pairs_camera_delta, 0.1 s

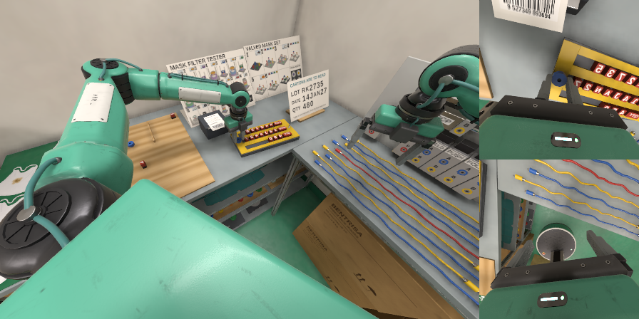R 373 -21 440, 0 63 78, 87 38 -31, 110. L -5 -96 730, 0 63 77, 86 -40 33, 29. Base. Head 29 51. Camera 562, 0 -63 -78

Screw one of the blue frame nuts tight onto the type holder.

R: position x=+0 y=+0 z=+0 rotation rx=+0.1 ry=+0.0 rz=+0.0 | L: position x=+1 y=-1 z=+0 rotation rx=-0.1 ry=+4.7 rz=+5.8 grip=-28 | base forward=+0 left=+0 turn_left=+0.0
